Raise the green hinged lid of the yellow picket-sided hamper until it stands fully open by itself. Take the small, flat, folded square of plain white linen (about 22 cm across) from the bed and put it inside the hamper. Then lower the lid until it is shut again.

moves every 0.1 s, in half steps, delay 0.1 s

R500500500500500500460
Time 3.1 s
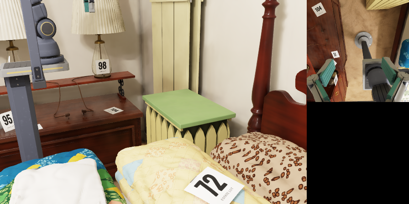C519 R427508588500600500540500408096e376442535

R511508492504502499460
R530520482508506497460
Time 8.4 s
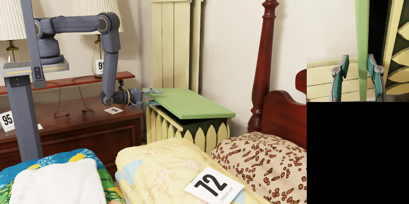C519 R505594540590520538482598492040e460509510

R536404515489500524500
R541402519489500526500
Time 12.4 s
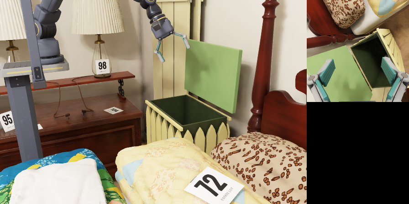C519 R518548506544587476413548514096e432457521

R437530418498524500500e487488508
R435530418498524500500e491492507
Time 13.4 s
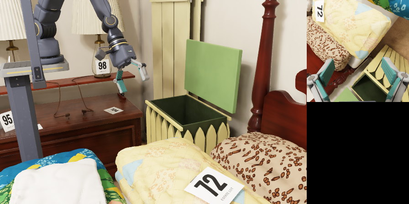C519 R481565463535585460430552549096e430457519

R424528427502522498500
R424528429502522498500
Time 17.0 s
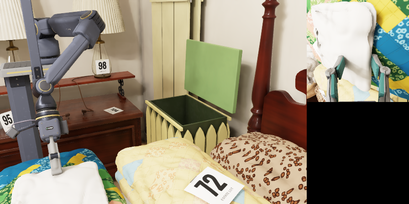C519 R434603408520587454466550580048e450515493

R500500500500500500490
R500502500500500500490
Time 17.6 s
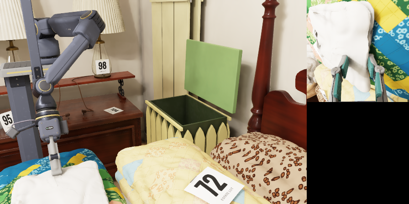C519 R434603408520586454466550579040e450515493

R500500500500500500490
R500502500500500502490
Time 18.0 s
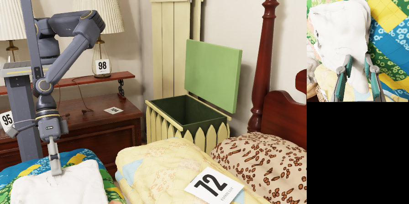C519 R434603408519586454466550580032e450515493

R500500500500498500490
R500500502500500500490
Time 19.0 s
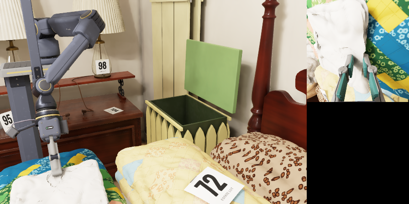C519 R434603408520586453467551579017e450514493

R500502502502498502492
R498484502506498503492e505500505
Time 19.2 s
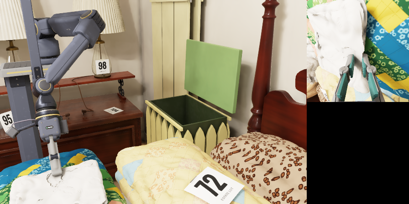C519 R434603408520586453467552579016e450514493

R499460504509496505492e510496511
R501442506511494505493e506476511
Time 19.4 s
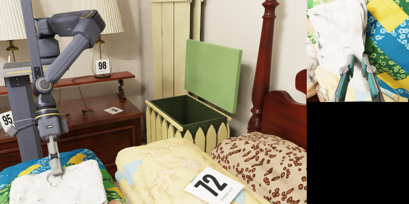C519 R434600408520587454465550580014e451514494

R505428505511492507493e499458508
R509416507513490508494e497450508
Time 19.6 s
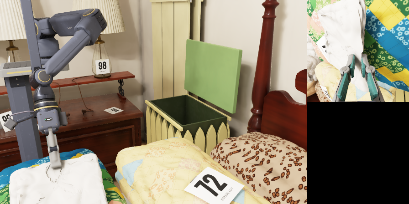C519 R435593409519589458462546580012e451509495

R511408511515488510494e495450511
R514404512517488510494e493454509
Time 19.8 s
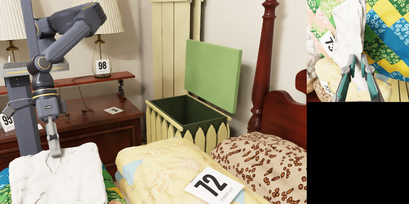C519 R436583410518591464458541581011e450504496

R516406512517488510494e491458505
R516410512517488508500e488464502
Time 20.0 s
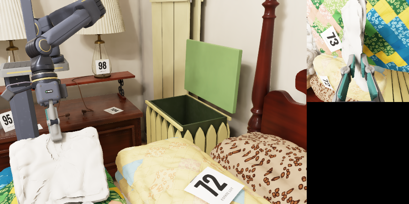C519 R437573411516594471452533581011e450499497

R514418512515488508500e488468500
R509434509513490506500e488476498
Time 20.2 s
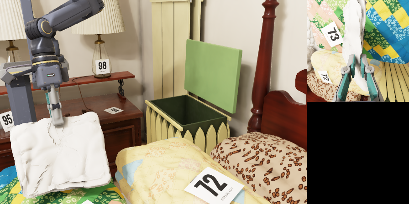C519 R439563413514596477448527581011e448495498

R507454507508494503500
R504476503504496501500
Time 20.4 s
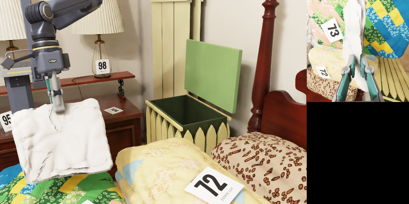C519 R440556414512598482445522580011e447493497

hold
hold
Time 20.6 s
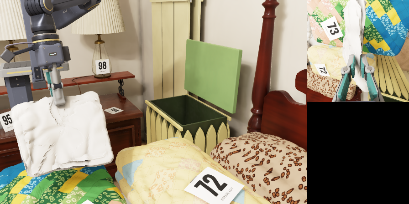C519 R440555414512598483443521580011e447493497

hold
hold
R520492514500498500500
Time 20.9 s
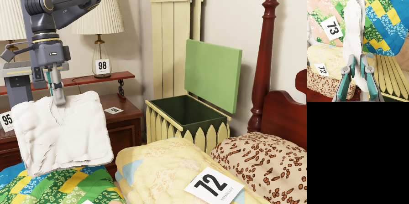C519 R440555414512598483443521580011e447493497

R544482528500494500500
R564476544500488502500
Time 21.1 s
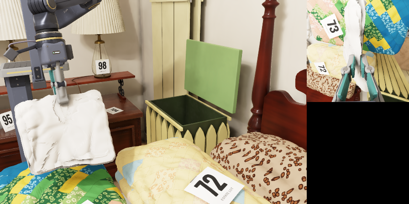C519 R445553417512598483442521579011e449492500

R576472555500486502500e529488555
R583470562500486502500e530490561
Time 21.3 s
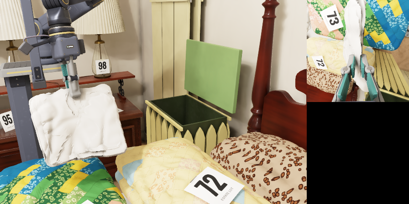C519 R453550423512598484438520575011e452490507

R583474566502484502500e524488561
R580476572503482504500e520486562
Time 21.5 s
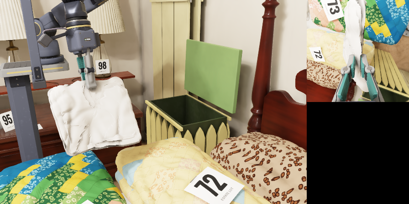C519 R462547430512598485433519572011e455489513

R579476576501480504500e519486564
R575478579500480502500e515488565
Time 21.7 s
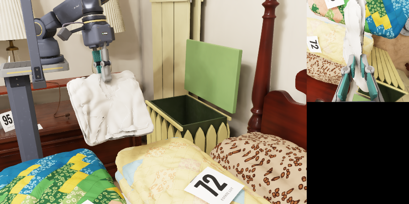C519 R471544439511598486427518566011e457487521

R571482581502478502500e512490563
R568486586503476504500
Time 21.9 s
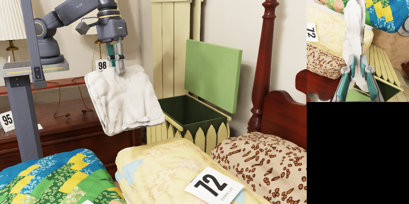C519 R479542448512599487422517560011e459486528

R566488588503476504500
R562492591503476504500
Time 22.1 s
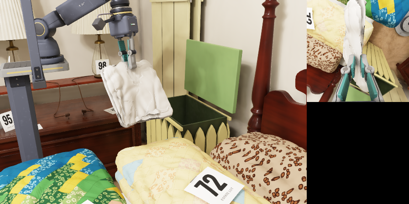C519 R486541457511599489417515553011e459485535

R559494593503474504500e502496564
R553498596503474504500e501500566
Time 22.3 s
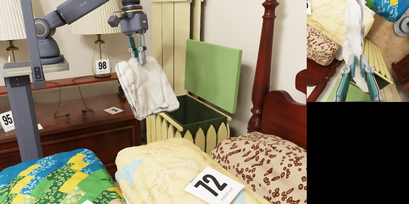C519 R493540468510599491412513545011e460484543

R551500598503474504500e498500563
R549504598503474504500e496500561
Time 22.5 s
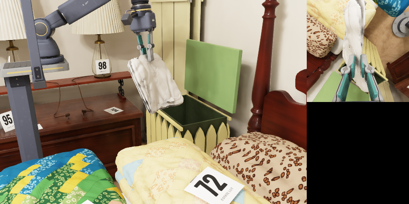C519 R498540478510599492407512536011e459484550

R547506599501472504500e493502557
R547510599503472504500e493504553
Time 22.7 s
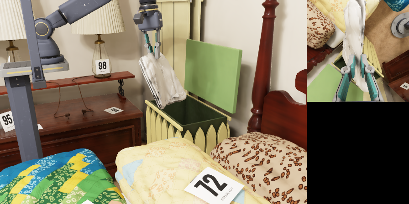C519 R503541489509599493404510526011e459485556

R547514599503474504500e492508549
R545516599503474504500e494510545
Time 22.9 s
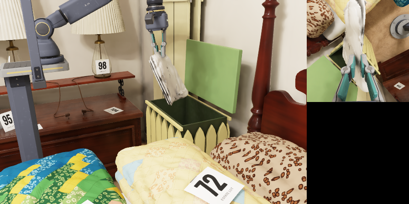C519 R509543500508600495402508516011e458486562

R545518599503472504500e495512541
R547522599503472504500e497518535
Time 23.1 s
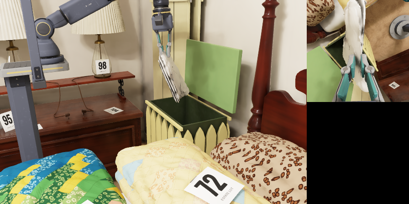C519 R514544511507600496400507506011e457487566

R547526597503472504500
R549530592503470504500
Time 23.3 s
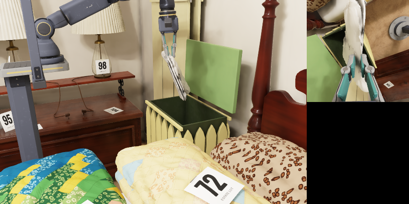C519 R519547522505600497400505495011e457490570

R548534590503468504500
R547540583503466504500
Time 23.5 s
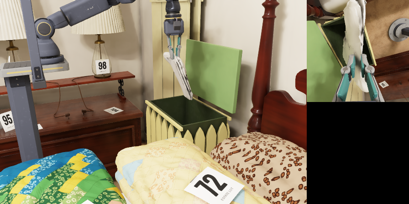C519 R524551532503600498402503483011e458493571

R541548569503466504500
R526564545500472502500e514546502
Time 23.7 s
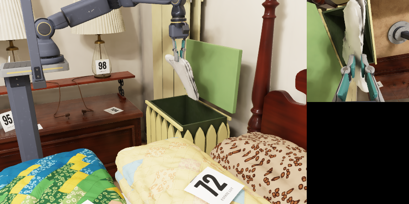C519 R529556540502600499405501470011e460497571

R513578522500478500500e510546513
R505594509499488496500
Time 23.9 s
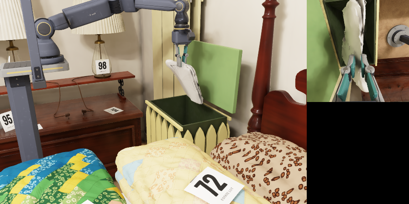C519 R531565543501600499408501462011e461502572

R501604504497496492500
R500608502495500491500
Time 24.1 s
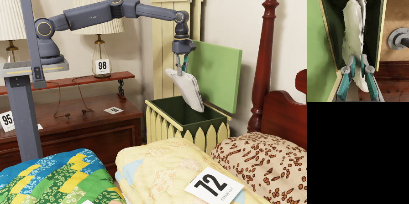C519 R531577543504600498408503460011e461507574

R500608502495500491500e499556522
R501610504495500491500e498560518
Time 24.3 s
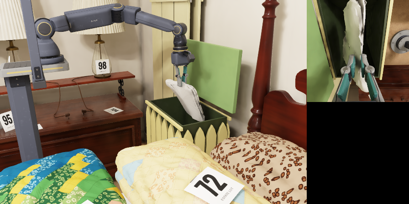C519 R531589544507600496408505460011e461513576

R501608504495500491500e500560512
R501608504497500490500e499562506
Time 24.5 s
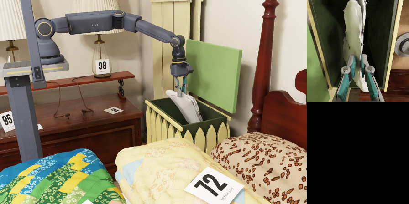C519 R531601544510599494409507460011e461520577

R501608504497500490500e498564500
R501610504497500490500e496568497
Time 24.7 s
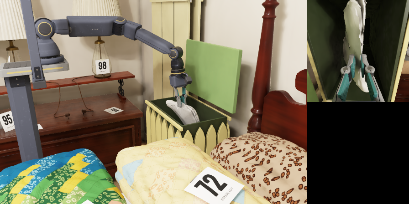C519 R531613545513599493409509460011e461527577

R501610504495500491500
R501608504495500491500
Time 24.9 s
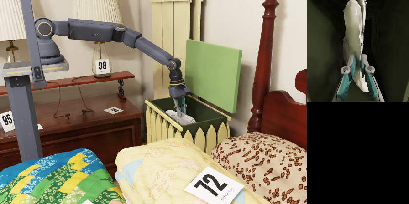C519 R531625545516598491409512460011e460535576

R500606502497500490500
R500604502497500490500
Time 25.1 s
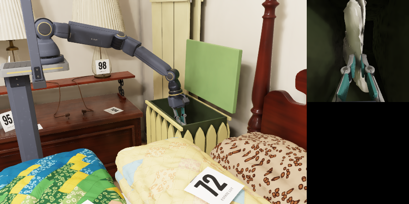C519 R531637545519597489410514460011e460543573

R503596504497500490500
R501578504
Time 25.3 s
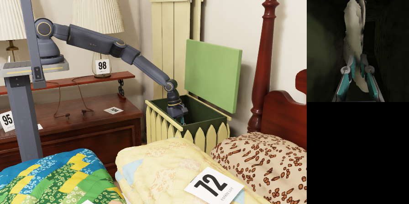C519 R531648546523597488410516459011e458552569

R500556502499500496500
R502530502499500496500
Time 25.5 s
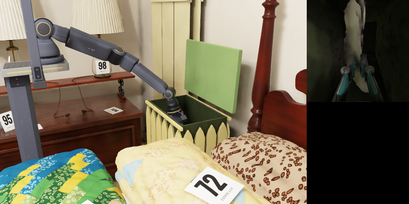C519 R531655546524596487410517459011e457558565

hold
hold
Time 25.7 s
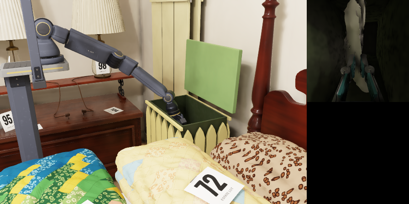C519 R531656546525596487410518459011e457559564

hold
hold
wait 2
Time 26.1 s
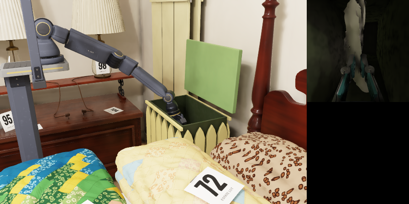C519 R531656546525596487410518459011e457559564

R500500500500500500540
R500500500500500500540
R500500500500500500540
R500500500500500500540
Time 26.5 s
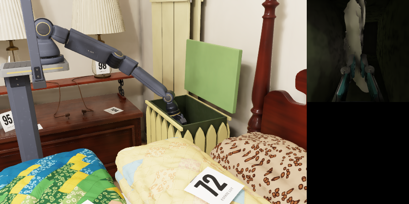C519 R531656546525596487410518459019e457559564

R500500500500500500540
R500500500500500500536
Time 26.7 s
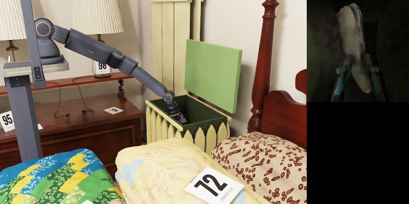C519 R531656546525596487410518459030e457559564

hold
hold
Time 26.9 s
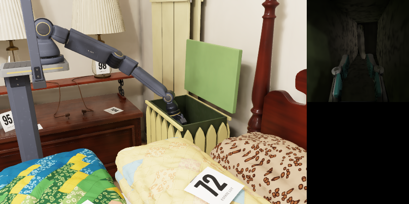C519 R531656546525596487410518459047e457559564

hold
hold
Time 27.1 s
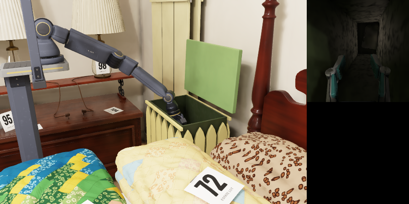C519 R531656546525596487410518459061e457559564

R500496500
R502476498
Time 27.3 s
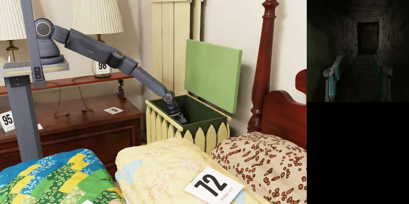C519 R531656546525596487410518459061e457558564

R502450500
R500426502
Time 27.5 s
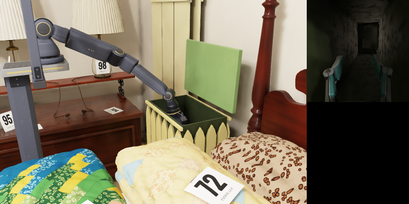C519 R531651546525596487410518459061e458553568

R498408500
R498398500
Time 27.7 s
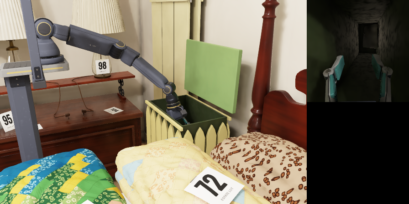C519 R531641546525596488410518459061e459544574

R498396500
R500394500
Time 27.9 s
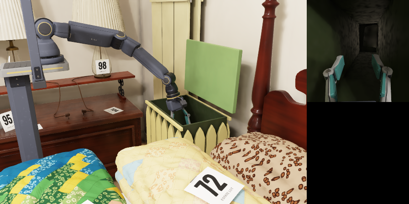C519 R531629546525596488411518459061e459534579

R500394498e494428529
R502394500500500500500e489432526
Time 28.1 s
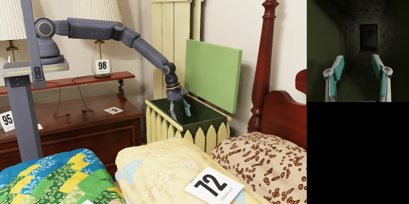C519 R531618546525596488410518459061e459526582

R502394500502498498500e490428517
R504394501506498497500e489424510
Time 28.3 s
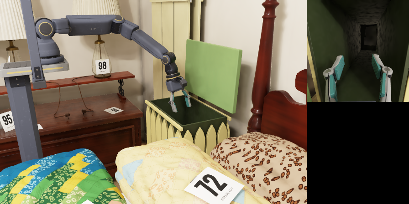C519 R531606546526596489411520459061e458517584

R507394505509500495500e488426504
R507394507509500495500
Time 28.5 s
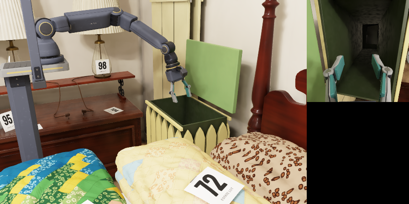C519 R532594547528596492412523459061e456509585

R507396507509498493500
R505396505511498492500
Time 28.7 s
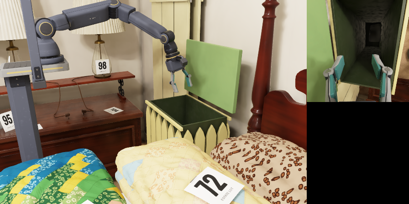C519 R532583548531595496413527460061e455501585

R503396506511498494500e479436495
R503394506509498495500e479442495
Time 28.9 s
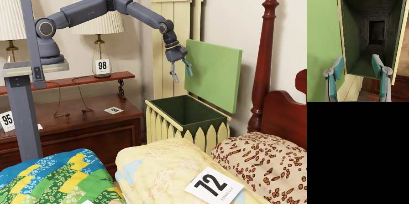C519 R533571548533594500414531460061e452493584

R503396510509498493500e477444491
R509396509511500492500e480448486
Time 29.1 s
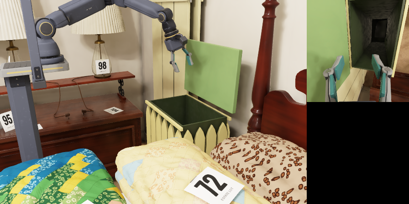C519 R533560549536593504415534461061e450487583

R518398512511500492500e485456482
R531404520511498492500e495470476
